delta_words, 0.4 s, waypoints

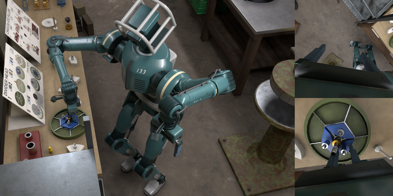R -338 1368 1133, 0 100 0, -30 0 95, 33. L 110 1011 714, 0 100 0, -70 0 72, 110. Base. Camera 1426, 3 73 68, 100 -4 0

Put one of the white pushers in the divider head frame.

R left 4 up 62 away 14 tipaway 0 L right 0
